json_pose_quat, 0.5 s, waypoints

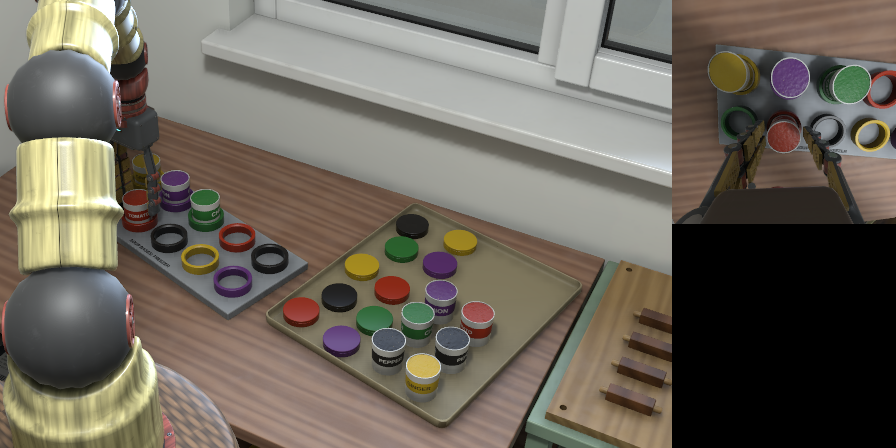R 472 550 70, -1 -1 -100, 17 -98 0, 61. Base. Camera -318 -706 1117, 57 56 -60, 71 -70 2
{"arm": {"position": [0.472, 0.550, 0.070], "rotation": [0.002, 0.996, 0.087, -0.004], "gripper": 0.061}, "base": [0.000, 0.000, 0.000]}

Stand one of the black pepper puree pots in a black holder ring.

{"arm": {"position": [0.472, 0.542, 0.095], "rotation": [0.003, 0.996, 0.089, -0.004], "gripper": 0.063}}
